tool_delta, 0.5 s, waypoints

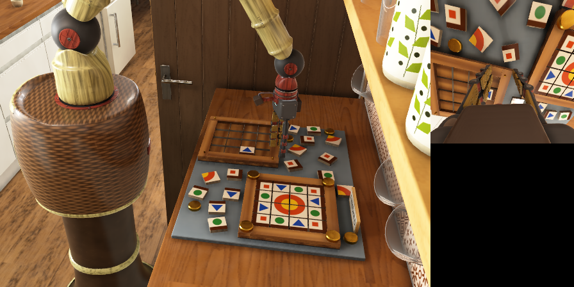R 203 766 1136, -1 100 0, 13 0 -99, 52. Base. Camera 843, 0 55 83, 100 0 0

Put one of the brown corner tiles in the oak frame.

R542525514499501484500 B500500500
